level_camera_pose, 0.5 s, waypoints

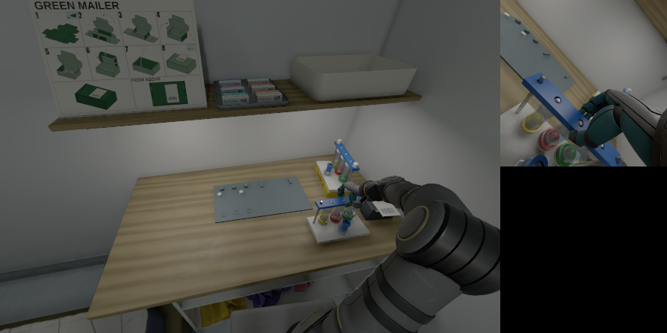R 354 564 475, -2 100 7, -19 -7 98, 28, tips 12 20 104, 18 60 105, 3 60 105. Base. Camera 711, 0 64 77, 100 0 0
R589641369498600507481493598028t500500500i500500500m500500500 B500500500

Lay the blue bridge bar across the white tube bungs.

R589640369498600507481493598031t500499500i500502500m500502500
